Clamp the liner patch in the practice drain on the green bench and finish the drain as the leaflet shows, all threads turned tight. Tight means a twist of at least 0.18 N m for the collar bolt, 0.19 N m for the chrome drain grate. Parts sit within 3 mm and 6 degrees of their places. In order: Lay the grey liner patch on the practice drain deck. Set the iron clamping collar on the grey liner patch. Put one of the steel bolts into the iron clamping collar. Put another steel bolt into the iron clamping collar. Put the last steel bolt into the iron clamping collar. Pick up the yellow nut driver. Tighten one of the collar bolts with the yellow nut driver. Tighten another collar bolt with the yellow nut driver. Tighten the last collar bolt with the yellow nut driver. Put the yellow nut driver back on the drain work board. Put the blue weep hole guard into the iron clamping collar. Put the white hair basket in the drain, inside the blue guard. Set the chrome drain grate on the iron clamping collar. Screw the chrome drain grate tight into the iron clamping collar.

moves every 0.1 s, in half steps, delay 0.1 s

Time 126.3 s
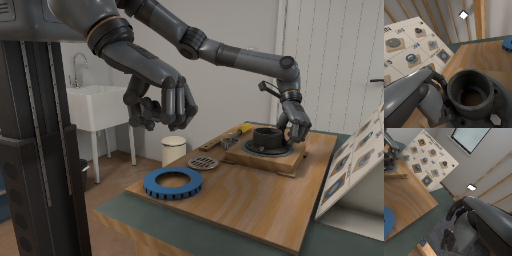C516 R486530351500600500597500475009t517529607i525564609m506544575r487540567e398434316 L566570443476597493470499595001t517468608i525444609m506456565r487458558e497492500

Lt501498499i500502499
Lt500500499i500501500
Lt500501500i500499500
Lt500502500i500498500
Lt500502500i500498499
Lt500503500i500497500
Lt500504500i501494500m500500504r500501503
Lt500501500m500500506r500501505
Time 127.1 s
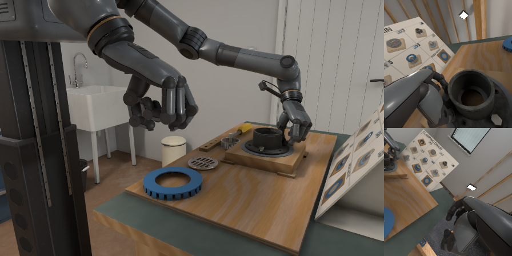C516 R486530351500600500597500475009t517529607i525564609m506544575r487540567e398434316 L567569443476597493470499595007t517472608i525439609m506456566r487458559e497492500

Lm500500506r500501505
Lm500500505r500501505
Lm500500504r500501504
hold
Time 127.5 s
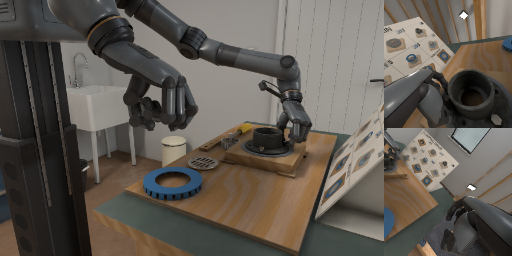C516 R486530351500600500597500475009t517529607i525564609m506544575r487540567e398434316 L567569443476597493470499595009t517472608i526436609m506456573r487459565e497492500

hold
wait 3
L500486502
L500470502
L500450502
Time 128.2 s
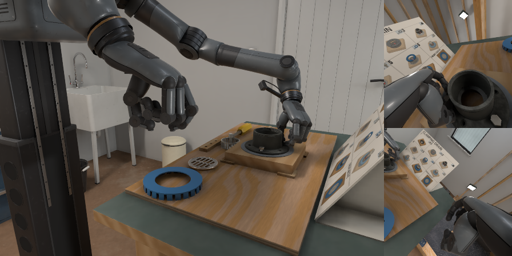C516 R486530351500600500597500475009t517529607i525564609m506544575r487540567e398434316 L567568443476597493470499595009t517472608i526436609m506456575r487460566e497492501

L498440502
L498444502
L498458500
L498476500
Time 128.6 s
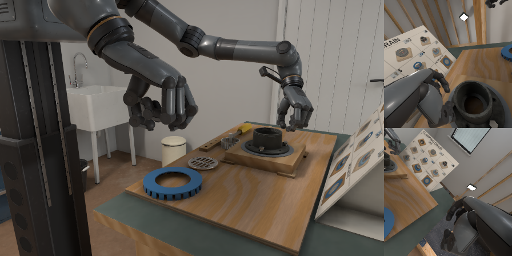C516 R486530351500600500597500475009t517529607i525564609m506544575r487540567e398434316 L567556443476597493470499595009t517472608i526436609m506456575r487460566e497490508

L500492500
hold
hold
hold
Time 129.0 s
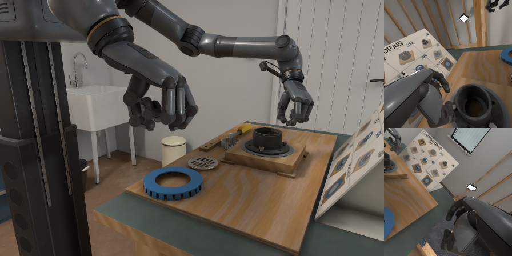C516 R486530351500600500597500475009t517529607i525564609m506544575r487540567e398434316 L567554443476597493470499595009t517472608i526436609m506456575r487460566e497490508

Lt500503504i500496506m500500505
Lt499513512i501483514m500498521
Lt500526515i503468515m500476541
Lt500536510i503468508m500445543
Li502476500m500446528
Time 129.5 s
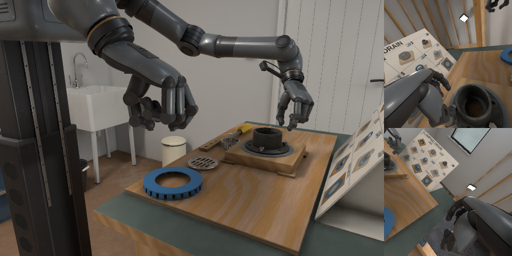C516 R486530351500600500597500475009t517529607i525564609m506544575r487540567e398434316 L567554443476597493470499595032t516484619i527418624m506453597r487460566e497490508

Lm500463509
Lt500506499m500482500
hold
hold
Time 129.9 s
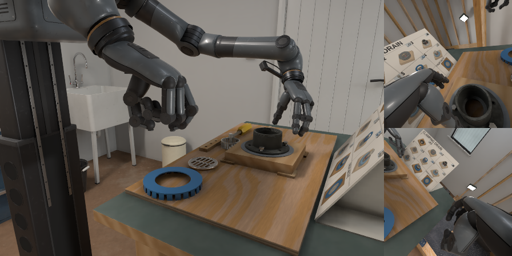C516 R486530351500600500597500475009t517529607i525564609m506544575r487540567e398434316 L567554443476597493470499595096t517512622i529395624m506396625r487460566e497490508

L494480524500494500500t500489502i499506501m500506500
L489464553500484504500t500483502i499511501m500511500
L482468587497474508500t500484501i499510500m500511499e463486591
L474484608495468510500t500489500i499507499m500511500
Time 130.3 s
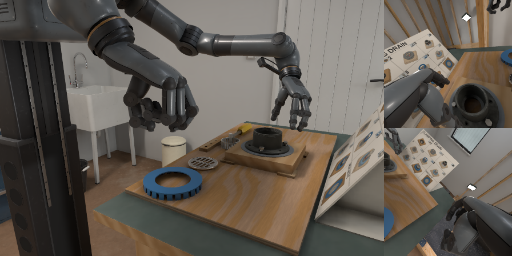C516 R486530350500600500597500475009t517529607i525564609m506544575r487540567e398434316 L565549450475596491463499593080t517500624i528405626m506402625r487460566e492488520

L473494618495466512500t500490500i499507499m500512500
L473500620497466512500t500492500i499511500m500512500
L475502620497464512500t500493500i499511500m500512500
L475504618497464512500i500505500m500505500
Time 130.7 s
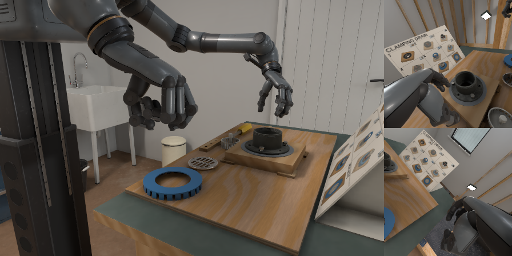C516 R486530351500600500597500475009t517529607i525564609m506544575r487540567e398434316 L560548472472594482443498582059t517489624i527413625m506414625r487460566e482486535

L473508616497466514500i500504500m500504500
L473518614497466514500t500500499i500501500
L476542604497470512500t500492499i500506499m500506499r500500499
L482562591497474510500t500499500i500501500m500501500r500500501
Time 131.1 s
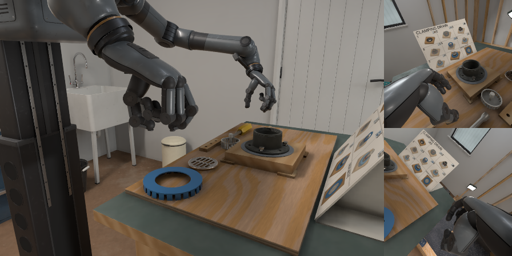C516 R486530351500600500597500475009t517529607i525564609m506544575r487540567e398434316 L553550500469591471422494562048t517486623i527420625m506421625r487460566e467481548

L486562565497480508500t500492499i500505499m500504499r500500499
L492548541499488506500t500503500i500499500m500498500r500500501
L496526520502494504500
Lt500504501
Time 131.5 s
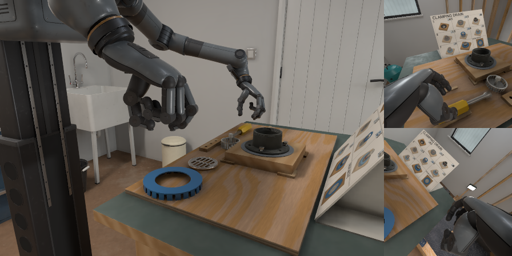C516 R486530351500600500597500475009t517529607i525564609m506544575r487540567e398434316 L550562512469589466415490552041t517481623i526424624m506424624r487460566e464485548

hold
L498500500
hold
hold
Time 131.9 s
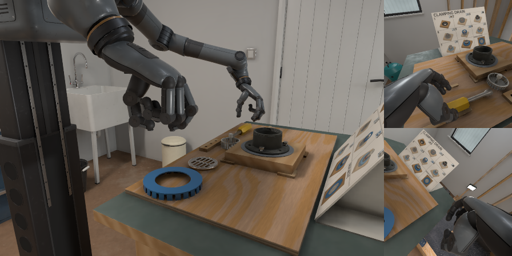C516 R486530351500600500597500475009t517529607i525564609m506544575r487540567e398434316 L550562512468589466415489552045t517484624i526422624m506422624r487460567e464485548

hold
L502516502
L502532504
L499540506
L502538504
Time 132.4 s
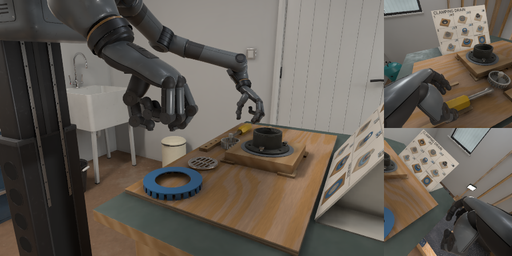C516 R486530351500600500597500475009t517529607i525564609m506544575r487540567e398434316 L550567513468589466415489552045t517484624i526422624m506422624r487460567e466488545

L500532504
L500522500
L500516500e509502493
L500514500
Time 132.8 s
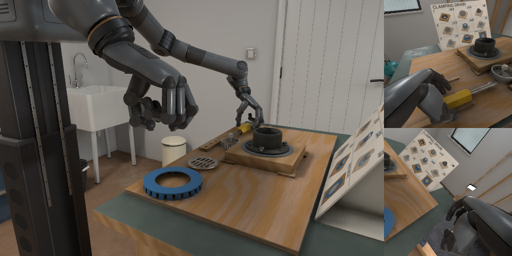C516 R486530351500600500597500475009t517529607i525564609m506544575r487540567e398434316 L550572514468589466415489552045t517484624i526422624m506422624r487460567e467490543

hold
L498506500500500500500m500499501
hold
Lm500498502
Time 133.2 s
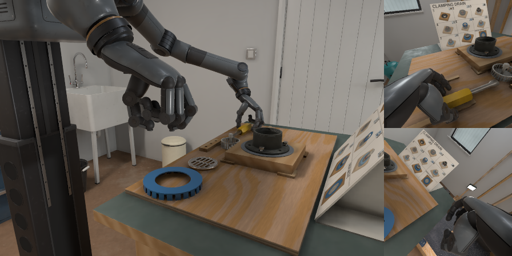C516 R486530351500600500597500475009t517529607i525564609m506544575r487540567e398434316 L550574514469589466415490552045t517484624i526422624m506423624r487460567e467490542

Lt500496500i500502500m500501501
L498502502t500494500i500504500m500504501
L498500502i500505501
Lt500495500i500504500m500505500
